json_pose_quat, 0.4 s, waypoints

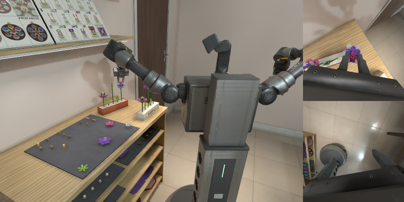R 362 -520 183, 0 0 -100, 0 -100 0, 110. L 516 596 218, 44 13 -89, 29 -96 0, 25. Base. Camera -932 370 654, 92 -1 -38, -1 -100 1
{"right": {"position": [0.362, -0.520, 0.183], "rotation": [0.000, -1.000, 0.000, 0.000], "gripper": 0.110}, "left": {"position": [0.516, 0.596, 0.218], "rotation": [0.033, -0.960, -0.144, -0.236], "gripper": 0.025}, "base": [0.000, 0.000, 0.000]}

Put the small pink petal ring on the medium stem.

{"right": {"position": [0.361, -0.520, 0.184]}, "left": {"position": [0.525, 0.600, 0.212], "rotation": [0.033, -0.960, -0.144, -0.239], "gripper": 0.024}}
